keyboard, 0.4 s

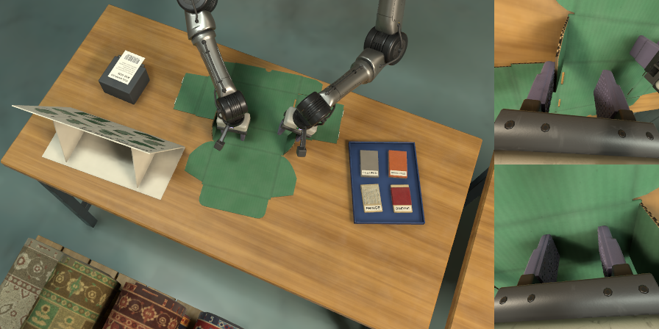R -59 1434 724, 0 100 0, -97 0 24, 50. L 116 1367 691, -31 95 8, -92 -32 23, 50. Base. Camera 1449, -1 92 39, 100 1 0

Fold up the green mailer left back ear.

L> a52 f15 w13 i1 j5 x1
